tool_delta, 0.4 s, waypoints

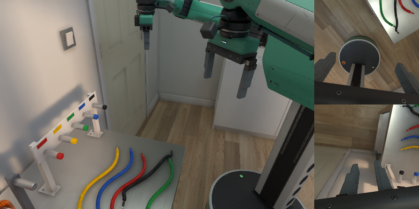R -39 264 848, 0 100 1, 1 1 -100, 28. L 172 242 476, 0 100 0, -48 0 88, 110. Camera 663, 1 55 84, 100 -1 0

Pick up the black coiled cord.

R505565549499500551500 L500500500500500500500
